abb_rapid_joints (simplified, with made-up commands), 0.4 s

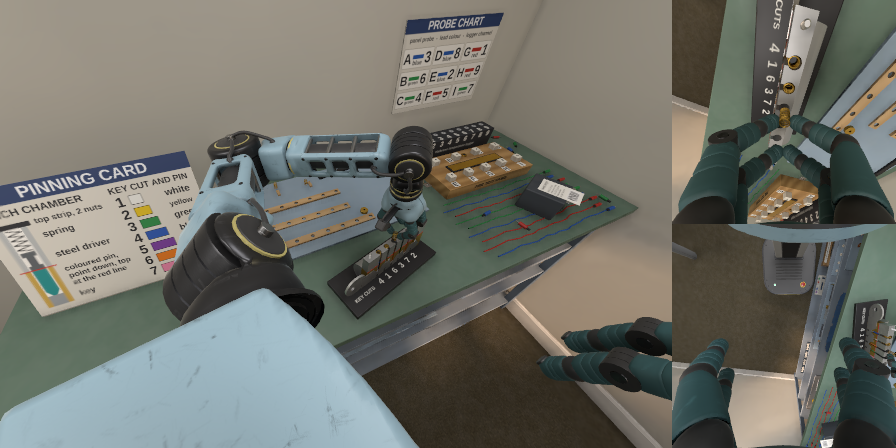R joints 128 29 -81 115 132 -98 2, 282 -43 365, 0 0 -100, 0 100 0, 112, tips 19 -66 131, 19 66 131, -19 66 131, -19 -66 131. L joints 41 77 -38 127 -107 94 153, 420 322 151, 21 8 -97, -32 95 0, 8, tips 18 13 130, 19 -12 130, -19 -8 129, -19 6 128. Torso joints 726. Base. Head 59 47. Camera 94 70 576, 35 58 -73, 86 -51 0
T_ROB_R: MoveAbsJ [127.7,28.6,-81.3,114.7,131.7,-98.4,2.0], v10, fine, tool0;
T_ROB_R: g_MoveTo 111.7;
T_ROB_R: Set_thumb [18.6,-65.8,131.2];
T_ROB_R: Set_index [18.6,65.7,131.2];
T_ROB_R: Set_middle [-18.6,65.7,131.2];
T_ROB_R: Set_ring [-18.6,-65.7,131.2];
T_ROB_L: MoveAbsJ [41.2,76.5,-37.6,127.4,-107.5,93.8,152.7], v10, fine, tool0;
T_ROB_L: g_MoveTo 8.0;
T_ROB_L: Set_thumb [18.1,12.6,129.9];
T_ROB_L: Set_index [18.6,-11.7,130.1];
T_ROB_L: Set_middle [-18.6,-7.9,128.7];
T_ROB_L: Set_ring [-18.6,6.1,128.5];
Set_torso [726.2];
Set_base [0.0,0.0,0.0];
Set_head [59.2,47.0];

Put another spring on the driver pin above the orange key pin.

T_ROB_L: MoveAbsJ [40.1,76.2,-38.5,127.3,-108.9,92.6,153.0], v20, fine, tool0;
T_ROB_L: g_MoveTo 0.0;
T_ROB_L: Set_thumb [18.1,9.2,128.8];
T_ROB_L: Set_index [18.6,-6.4,128.1];
T_ROB_L: Set_middle [-18.6,-6.3,127.9];
T_ROB_L: Set_ring [-18.6,4.7,127.9];
Set_base [0.2,-0.1,0.0];
